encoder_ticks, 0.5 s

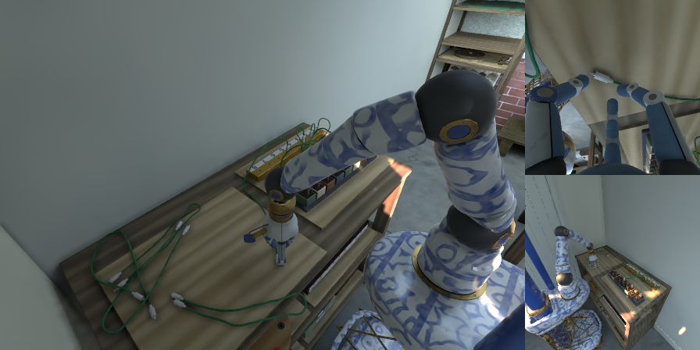R joints -63 29 -33 116 15 39 67, 413 218 894, 8 -7 -99, 70 -71 10, 36, tips 0 -46 147, 14 8 147, -14 8 147. Torso joints 521. Base. Camera 99 584 1537, 55 -55 -63, -72 -69 -3
1336,2375,1671,3363,2219,2495,2805,36,0,-46,147,14,8,147,-14,8,147,521,0,0,2048

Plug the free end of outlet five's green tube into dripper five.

1412,2391,1722,3345,2260,2501,2711,36,0,-46,147,14,8,147,-13,7,147,521,0,0,2048
